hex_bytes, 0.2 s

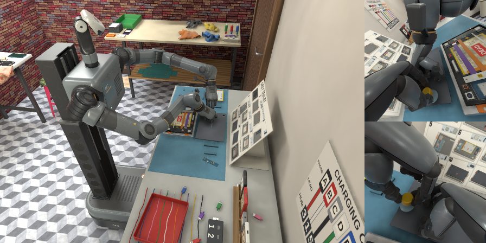R 142 941 1118, -4 92 39, 95 16 -27, 12, tips 18 26 108, 26 65 109, 6 44 75, -13 40 67. L 150 892 1162, -3 100 -3, -16 2 99, 14, tips 18 -29 124, 25 -60 126, 6 -59 124, -14 -43 56. Base. Camera 950, -1 65 76, 100 1 0

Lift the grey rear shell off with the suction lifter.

800800800800800800D2E80080080080080E801800800800800800800800800800800800800FFF800800800800800800800800800800800800800800800
